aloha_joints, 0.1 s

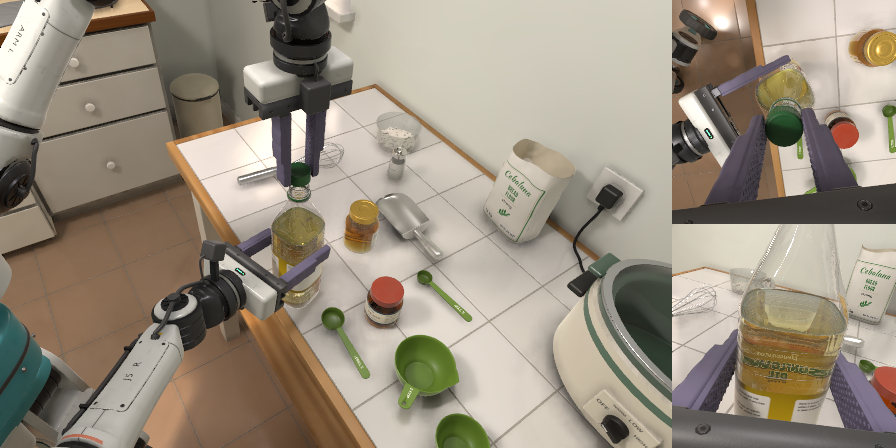R joints 87 -17 -108 75 -7 -29 -74, 462 379 132, 44 88 -20, 89 -45 0, 76. L joints -22 142 28 79 -43 94 150, 453 366 298, 0 0 -100, 69 72 0, 35. Torso joints 385. Camera 577 -125 721, -8 69 -72, 98 20 7
[-0.390, 2.476, 0.489, 1.376, -0.752, 1.648, 2.620, 0.28, 1.518, -0.292, -1.890, 1.316, -0.120, -0.499, -1.294, 0.59, 0.385]

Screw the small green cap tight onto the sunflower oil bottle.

[-0.397, 2.471, 0.483, 1.389, -0.758, 1.629, 2.621, 0.20, 1.521, -0.292, -1.892, 1.316, -0.114, -0.498, -1.295, 0.52, 0.385]
